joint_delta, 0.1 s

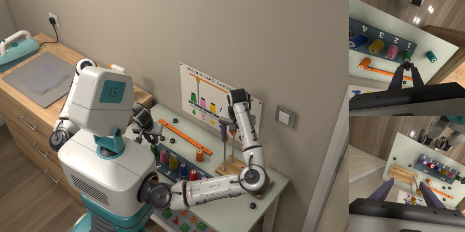R joints 125 58 -99 99 109 -103 34, 441 -310 327, 8 1 -100, -14 99 0, 90. L joints 121 19 -122 123 86 -67 123, 409 100 133, 32 13 -94, -38 92 0, 25. Torso joints 363. Base. Camera -547 -761 1554, 57 43 -70, 56 -83 -6

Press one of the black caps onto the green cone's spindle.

L499500500500499500500476
